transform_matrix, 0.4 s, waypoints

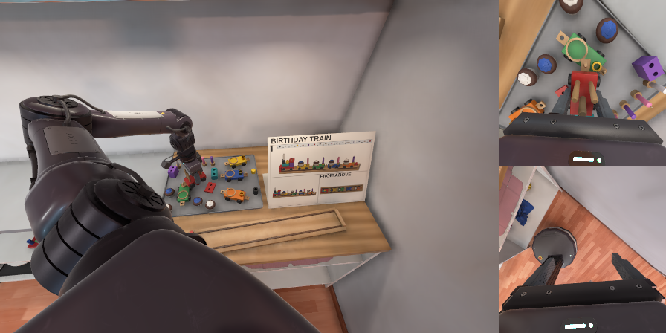R 264 -360 272, 0 0 -100, 0 -100 0, 110. L 333 577 77, 0 0 -100, 16 99 0, 43. Base. Head 42 48. Camera 111 55 721, 49 45 -74, 67 -74 0
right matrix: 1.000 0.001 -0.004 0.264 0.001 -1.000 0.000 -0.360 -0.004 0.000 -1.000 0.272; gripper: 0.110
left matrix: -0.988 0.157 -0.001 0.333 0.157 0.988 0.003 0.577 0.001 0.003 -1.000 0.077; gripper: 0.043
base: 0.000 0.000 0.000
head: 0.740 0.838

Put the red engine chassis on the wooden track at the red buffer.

right matrix: 1.000 0.000 -0.001 0.264 0.000 -1.000 0.001 -0.361 -0.001 -0.001 -1.000 0.272
left matrix: -0.830 -0.558 0.003 0.295 -0.558 0.830 0.002 0.515 -0.004 0.000 -1.000 0.077; gripper: 0.034
base: 0.000 0.000 -0.001
head: 0.729 0.840
